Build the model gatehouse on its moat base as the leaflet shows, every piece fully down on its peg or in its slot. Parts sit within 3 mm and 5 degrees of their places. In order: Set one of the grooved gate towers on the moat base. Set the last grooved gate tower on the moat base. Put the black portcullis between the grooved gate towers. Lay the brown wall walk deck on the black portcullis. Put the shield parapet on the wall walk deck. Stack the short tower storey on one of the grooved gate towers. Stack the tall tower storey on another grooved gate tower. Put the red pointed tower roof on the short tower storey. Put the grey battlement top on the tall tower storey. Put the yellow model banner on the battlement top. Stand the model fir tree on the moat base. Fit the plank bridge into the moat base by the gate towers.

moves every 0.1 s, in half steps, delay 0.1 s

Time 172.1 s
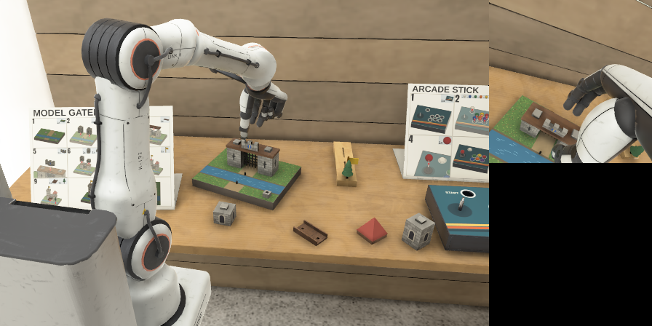C532 R502648540479597512542498591068t521522676i534611678m509612678r486557594l470556584e451553420

R503534448505496515500
R502542437506494517500
R501554420506492523500
R501564407508492527500
R503570402509492529500
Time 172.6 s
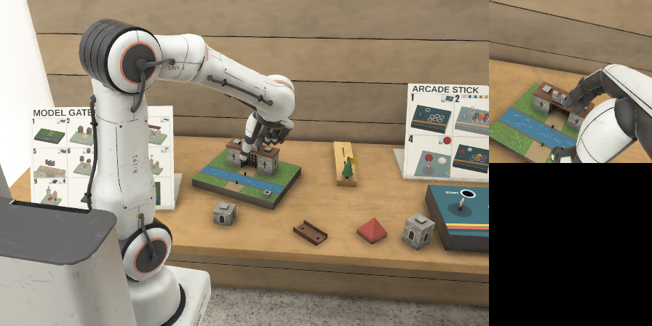C532 R501660519460590517537499593072t521520676i534613678m509613678r486557594l470556584e452553417

R502568404507492530500
R502570403507492530500
R500570403506492528500
R500572403504490529500
R501556425503492525500
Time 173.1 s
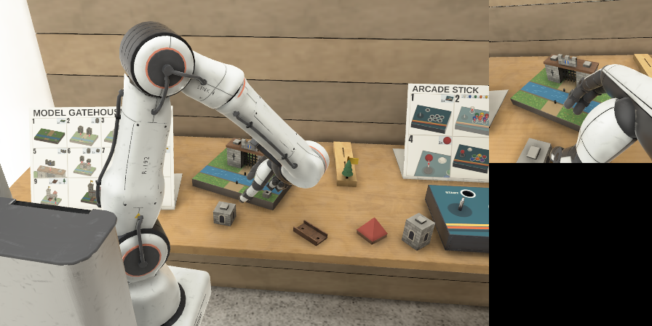C532 R501675497440577522532498595072t521520676i534613678m509613678r486557594l470556584e464555420

R500530462
R498510490497496503500
hold
hold
hold
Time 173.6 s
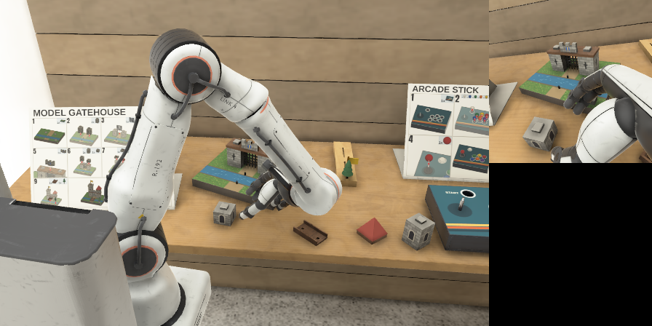C532 R500679489433571521529500596072t521520676i534613678m509613678r486557594l470556584e475559421

hold
R500504500
hold
R500504500
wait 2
R478514506
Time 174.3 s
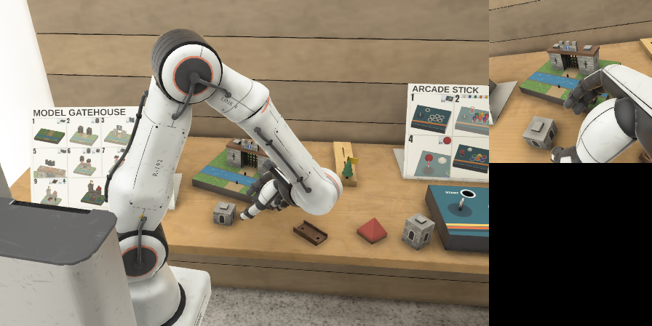C532 R501680489433571520529500596072t521520676i534613678m509613678r486557594l470556584e475559421

R457526511
R449532514
R451530514
R457526513500502500500
R465522510
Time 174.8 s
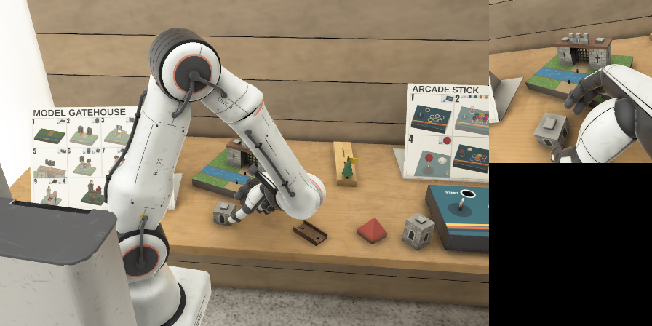C532 R491686492433571520529500596072t521520676i534613678m509613678r486557594l470556584e474559423

R475518507
R480514505
R488508503
hold
hold
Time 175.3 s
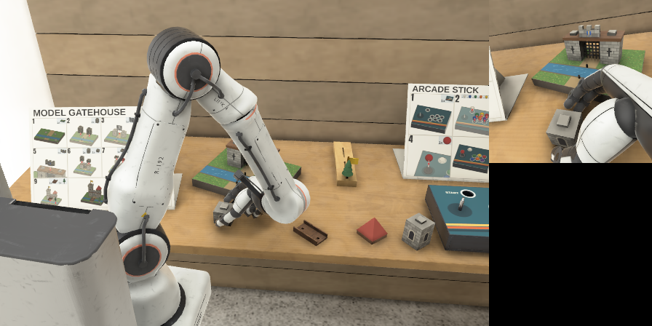C532 R484690494433571520530500596072t521520676i534613678m509613678r486557594l470556584e473559424

Rt500504500i500497500m500497500
Rt500506500i500495500m500495500
Ri500495500
Rt500504500i500495500m500495500
Rt500503500i500495500m500495500
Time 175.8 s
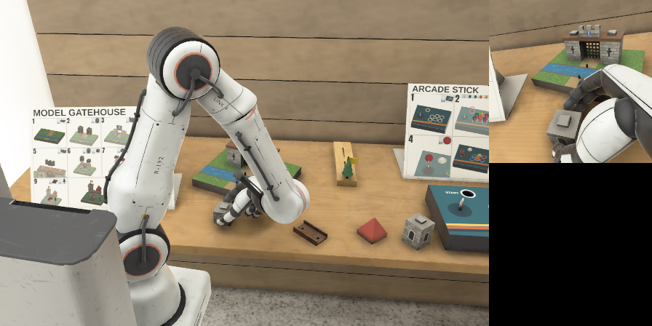C532 R484690494433571521530500595062t521525676i534608678m509608678r486557594l470556584e473559424

Rt500503500i500495500m500495500
Rt500503500i500495500m500495500
Rt500504500i500495500m500496500
Rt500504500i500495500m500496500
Rt500504500i499500500m500495500
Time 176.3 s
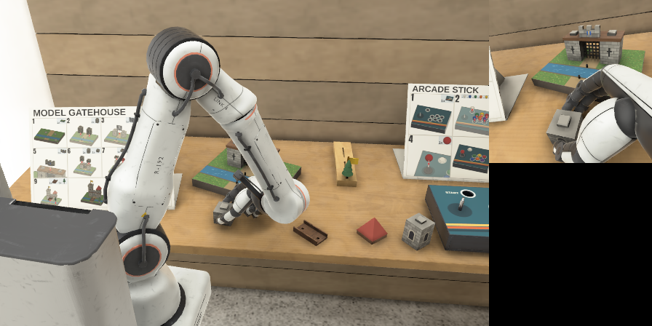C532 R484690494433571521530500595048t521530677i534599678m509600678r486557594l470556584e473559424

R499502498t500499500i500499500m499500500
Rt500506499i500496499m499498499r500500499l500500499
Rt501513497i500492498m500495498r500500496l500500496
Rt501518497i499491498m500492498l501501496
Rr500500496l501501496
Rt501517497i499490498m500492498r500500496l501501496
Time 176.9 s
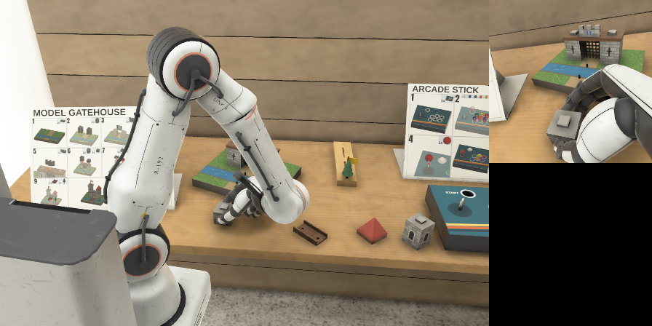C532 R484690494433572521530500595045t521532676i534598678m509599678r486557590l470556581e473559424

Rr500500496
Rr500501496l500501497
Rr500501496l500501497
hold
Rr499501497l500501497
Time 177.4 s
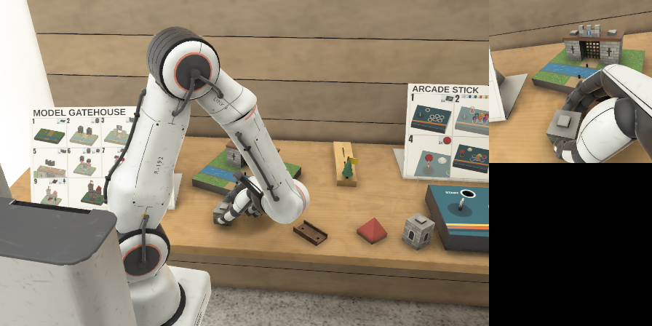C532 R484690494433572520530500595045t521532676i534598678m509599678r486557583l470558575e473559424

R501502502
R501500502r500502498l500501498
hold
Rr500502499
hold
Rr499502499
R500494500
R500478500
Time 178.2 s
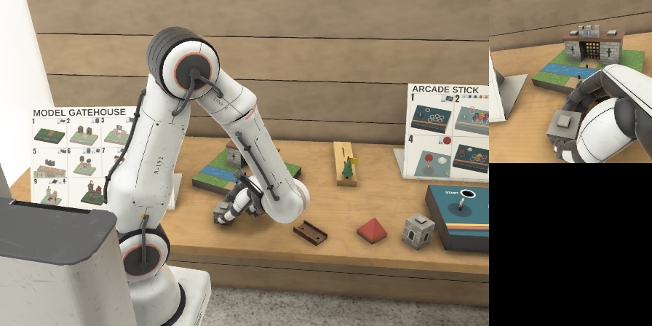C532 R484689494433571521530500595045t521532676i534598678m509599678r486561580l469559572e473558424

R507460510
R520450528500504500500
R533444549500506500500
R543440564500506500500
R549438574500508500500
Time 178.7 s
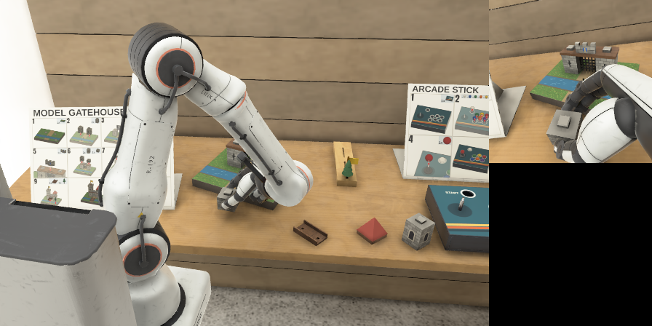C532 R488679500434572522532501595045t521532676i534598678m509599678r486561580l469559572e466556422

R552438575500510500500t503517496i498491498
R552440575500510500500
R552438575502510499500
R549438574502510499500
R552436575502510499500
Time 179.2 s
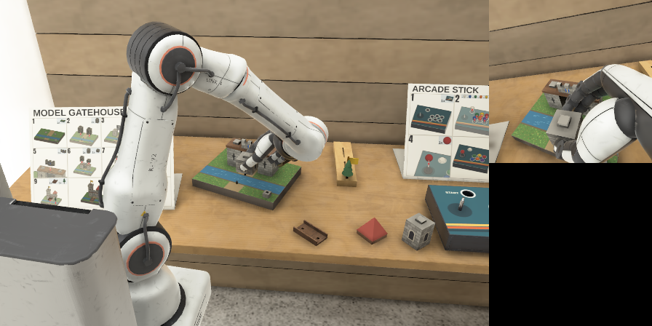C532 R502662521435572526539502592045t522532676i533598678m509598678r486561580l469559572e466557425

R553440577502510499500
R553444577502512499500
R546472567502512499500
R532522545
R516558521502506499500
